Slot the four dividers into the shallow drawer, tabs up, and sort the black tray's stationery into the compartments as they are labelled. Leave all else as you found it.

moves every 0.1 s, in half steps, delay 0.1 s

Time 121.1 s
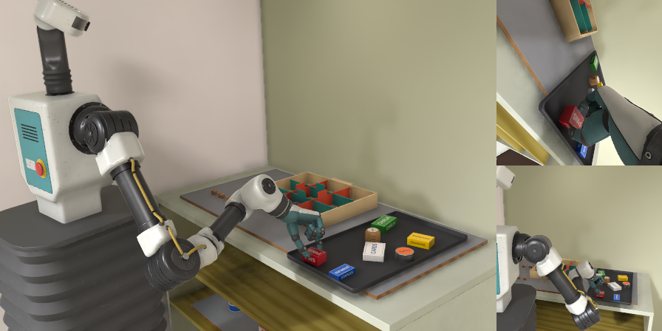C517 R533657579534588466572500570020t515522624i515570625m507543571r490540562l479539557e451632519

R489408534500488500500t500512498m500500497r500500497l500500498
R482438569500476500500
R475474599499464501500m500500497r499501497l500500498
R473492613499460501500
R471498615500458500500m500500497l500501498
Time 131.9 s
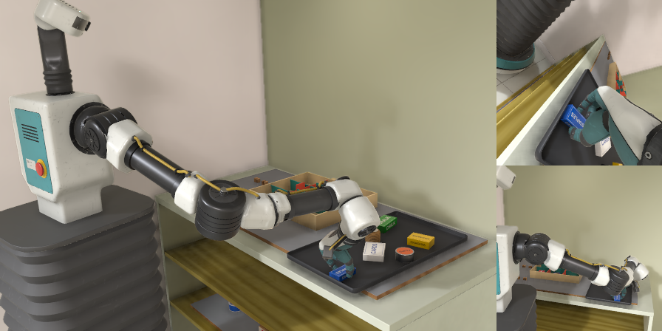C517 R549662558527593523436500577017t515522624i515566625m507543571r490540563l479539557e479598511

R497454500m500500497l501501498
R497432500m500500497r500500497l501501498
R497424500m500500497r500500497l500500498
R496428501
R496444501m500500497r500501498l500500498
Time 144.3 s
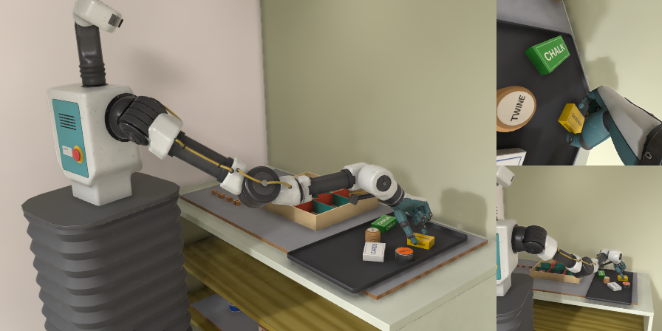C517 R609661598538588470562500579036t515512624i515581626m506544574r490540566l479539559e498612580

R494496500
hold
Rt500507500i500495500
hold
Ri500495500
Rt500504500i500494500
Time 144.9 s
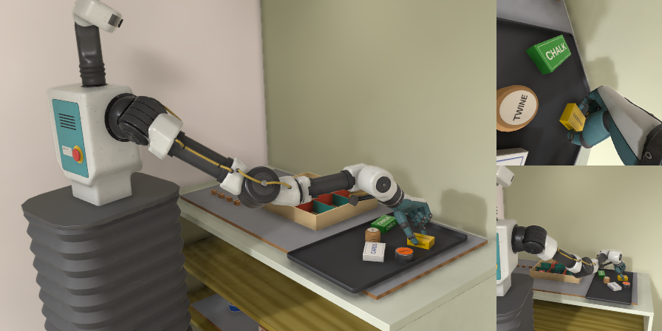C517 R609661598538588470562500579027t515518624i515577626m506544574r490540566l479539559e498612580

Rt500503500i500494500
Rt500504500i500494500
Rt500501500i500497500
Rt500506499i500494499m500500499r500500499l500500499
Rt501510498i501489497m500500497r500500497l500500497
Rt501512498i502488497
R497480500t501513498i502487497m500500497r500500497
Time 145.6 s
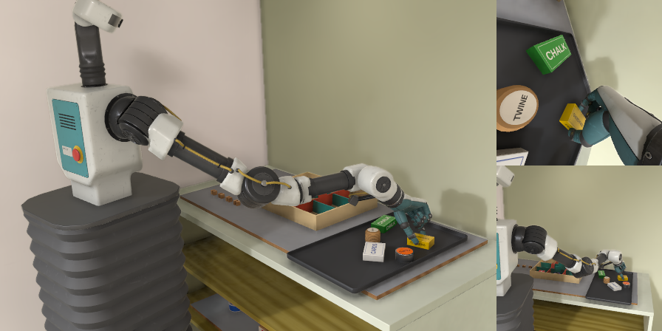C517 R609661598538588470562500579023t515520624i515571625m506544572r490540563l479539557e498612580

R497456500m500500497r500500497l501501498
R494424503500498500500m500500497l501501498
R486400509500496500500m500500497r500500497l501501498
R471404530501488499500m500500497r500500497l500500498
R448438558500480500500
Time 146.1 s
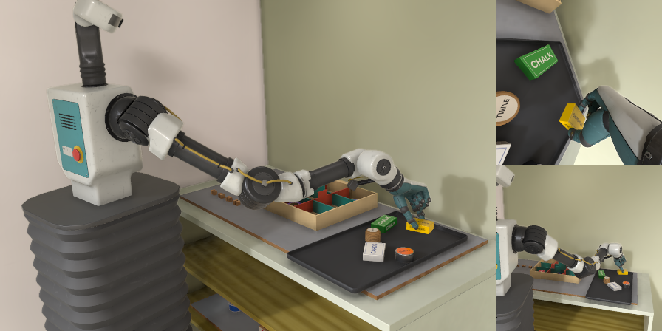C517 R607645600539587471559500581023t515520624i516571625m506544567r490540559l479540554e499611575

R428474584500470500500i501488498m500500497r500501498l500500498
R420492595500466500500
R419498597500466500500
R420500595500466500500m500501498r499501499l500501499
R420498595500466500500
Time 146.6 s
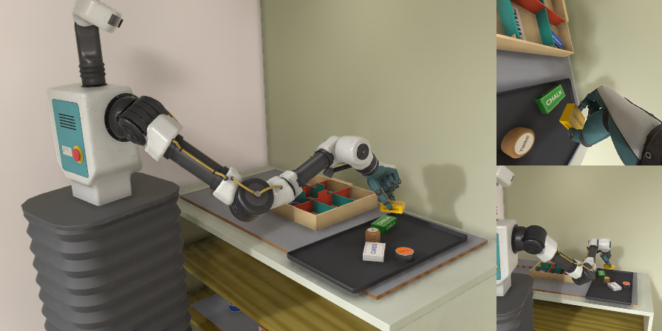C517 R592642619545587481539500592023t515520624i515572626m506544565r491541558l479540552e494617573

R420498595501466501500
R419498597500466503500r500501499l500501499
R423498595500466500500
R422496597500466500500
R422498597500466500500
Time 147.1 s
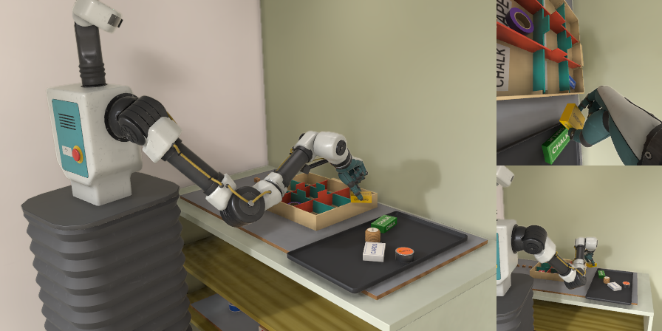C517 R572643645549587495509501600023t515520624i515572626m506545563r490542556l478542551e486626583

R420496595501466501500
R422498594501464501500
R422496594500464500500
R423498595500466500500
R423498595500466500500
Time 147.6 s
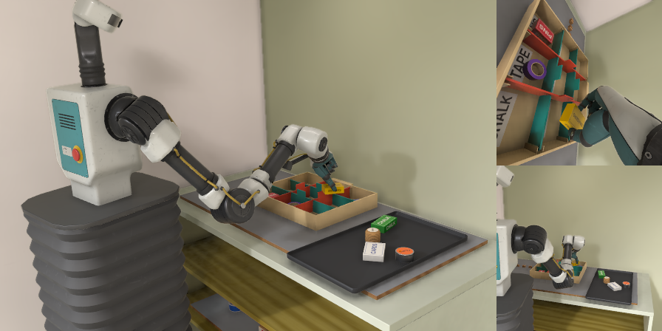C517 R554643668548587509481501598023t515520624i515572626m506545563r490542556l478542551e479630600

R423498595501466501500
R422496594500466500500
R422496594500466500500
R422496594500466500500
R427498591500468500500
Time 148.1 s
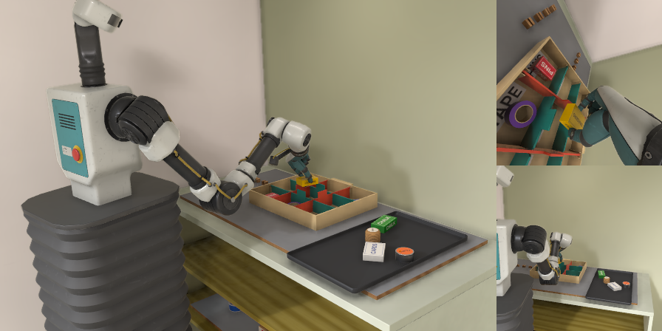C517 R536643692543587522454500589023t515520624i515572626m506545563r490542556l478542551e470629618

R434498578499472501500
R448496561500478500500
R465496538500486500500
R483496517
hold
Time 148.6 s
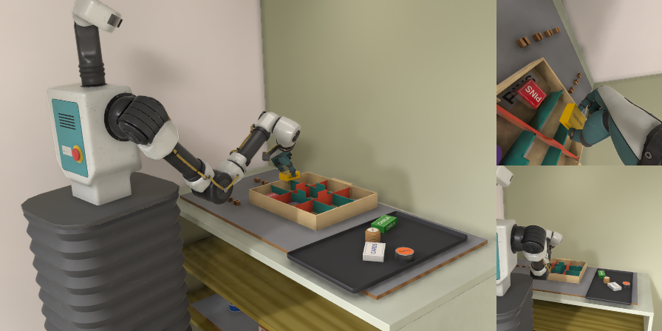C517 R525643705539588528440501580023t515520624i515572626m506545563r490542556l478542551e465625628

hold
hold
hold
R499522501504500496500
R499548501507500490500
R497572500
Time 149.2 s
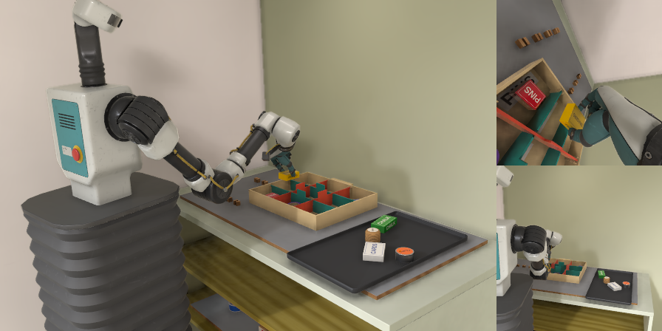C517 R526646705540587530440500580023t515520624i515572626m506545563r490542556l478542551e464627627

R497570500
R497558500
R497540500
R497520500
hold
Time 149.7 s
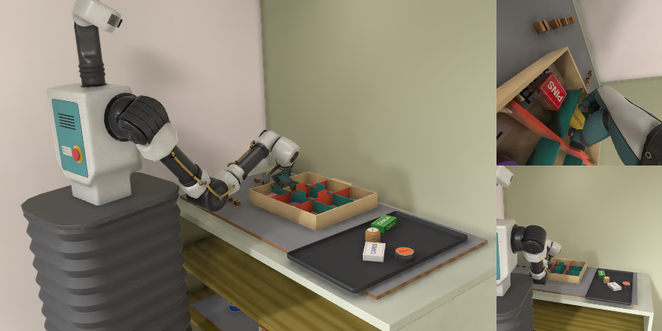C517 R526660706543585531440501580023t515520624i515572626m506545563r490542556l478542551e461630624

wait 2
Rt500506499i500494499
R497494500t499500500i500499500
Rt500498500i500502500
R497490500t500496500i500504500
R497470500t500494500i500507500m500499503r500499502l500499501
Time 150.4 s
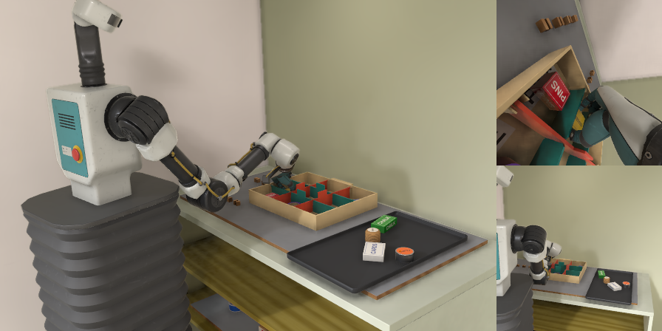C517 R526660706543585531440501580027t515518625i515574626m506545563r490542556l478542551e461630624

R497442500t500495500m500500506r500497503l501497503
R499410496t500499500i500503500m500500506r500498506l500499504
R504398484500504500500m500500506r500499504l500499503
R521422453500516500500m500499505r500500503l500500506
R540460419500528503500i500499500m500499504r500500502
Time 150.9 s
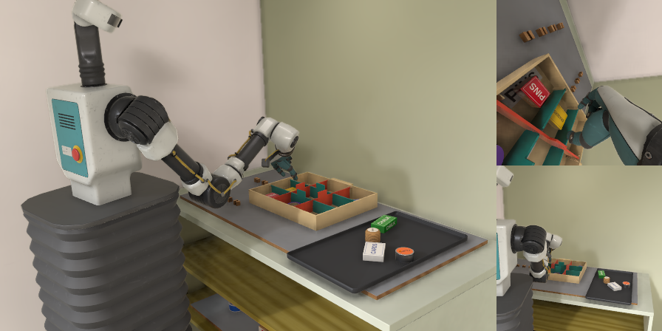C517 R527642702544585530443501582032t515515625i515579626m506544572r490540562l478540556e464628625

R550492395500536503500r500500502
R556498389501538501500r500500502
R554502391500538500500r500500502
R554500394499538501500r500500502
R553500395499538501500
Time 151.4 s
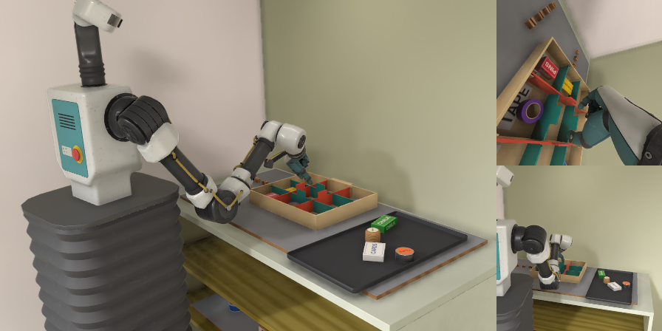C517 R539642679549585517468499595031t515515625i515579626m506543574r490540565l478540559e469634609

R554500394499538501500m500500501l501499500
R553500392500538500500
R553500392500538500500
R553500392501538501500
R554500394500538503500
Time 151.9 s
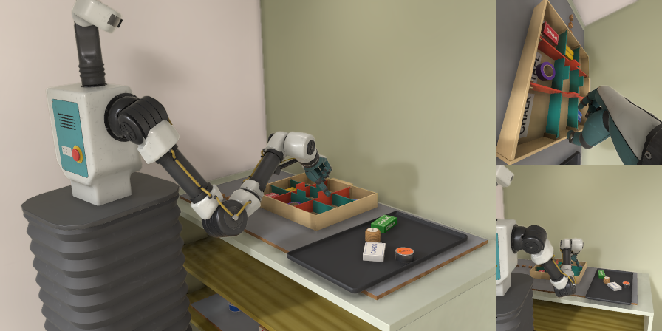C517 R554643650550586500502499600031t515515625i515579626m506543574r490540566l479539559e477634581

R556500392499538501500
R556500392499538501500
R556500392500536500500
R556500392500536500500
R556500395500536500500
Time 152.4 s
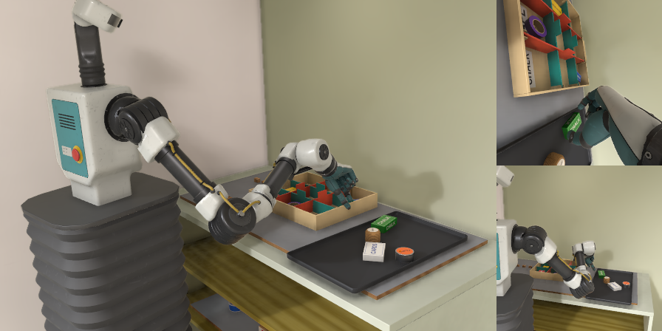C517 R568644623547587485532499595031t515515625i515579626m506543575r490540566l479539559e483624557

R552500402499536501500
R542498420499528501500
R529498442500520500500
R515496470500512500500
R503498489
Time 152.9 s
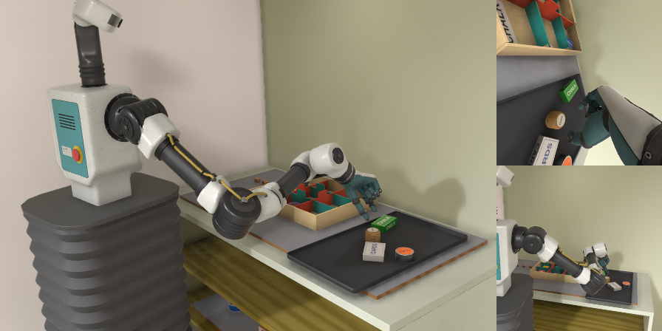C517 R577645605541588476551500586031t515515625i515579626m506543575r490540566l479539559e485614546

R499496501
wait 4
R499498501
hold
R499498501
hold
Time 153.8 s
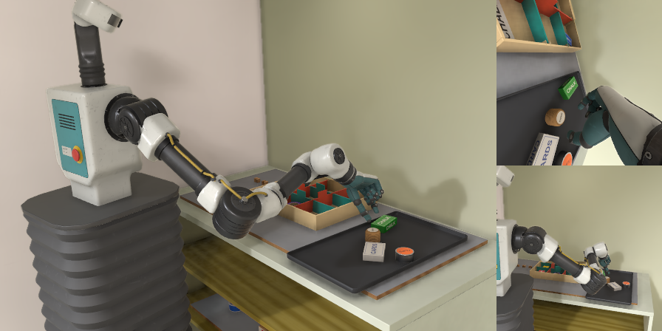C517 R578645605541588475552500586031t515515625i515579626m506543575r490540566l479539559e485615546

hold
R499514501t500497500i500503500
R499530501
R499548501
R499550501
R499546501
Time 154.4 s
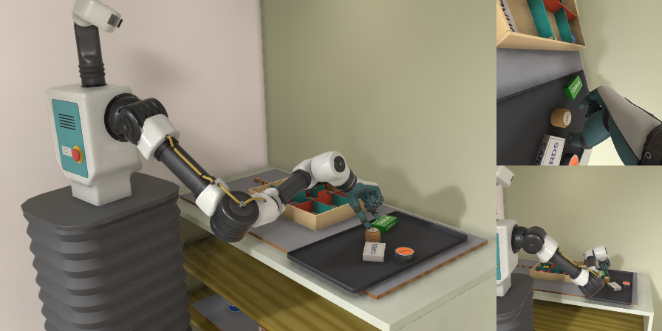C517 R578653605541588475552500586035t515512625i515581626m506543575r490540566l479539559e483619549

R497536503
R497518500
hold
hold
R499496501
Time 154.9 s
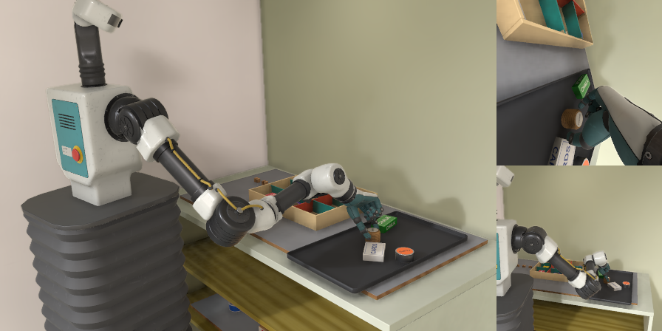C517 R578658605541588475552500586035t515512625i515581626m506543575r490540566l479539559e481622551

hold
Rt500506500i500495500
hold
Ri500495500
Rt500504500i500494500
Rt500504500i500494500
Rt500504500i500493500
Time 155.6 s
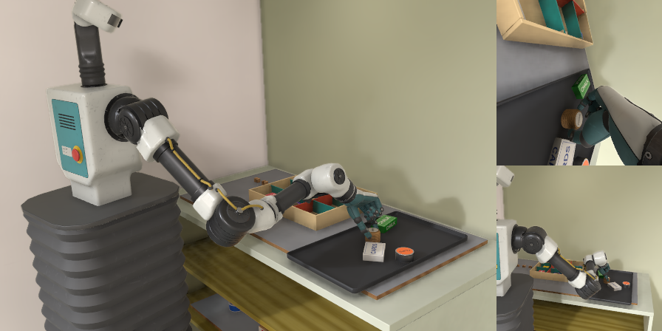C517 R578658605541588475552500586026t515518625i515575626m506543574r490540566l479539559e481622551

Rt500500499i500497500
Rt500504499i500494499m500500499
Rt500509498i501490497m500500497r500501498l500501498
Rt501513498i502488497r500500497l501500497
R497484500m500500497l501500497
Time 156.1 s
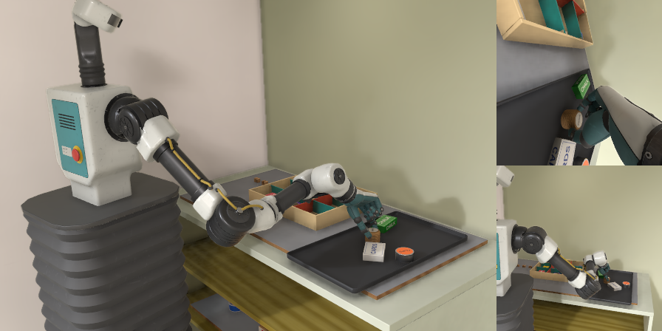C517 R578658605541588475552500586023t515519624i515571625m506543573r490540565l479539558e481622551

R497458500t501513498i501489498m500500497r500500497l501500497
R496426504499498499500m500500497r500500497
R494400511500496500500m500500497l500500498
R489408531500486500500m500500497r500500497l500500498
R481440557500472500500
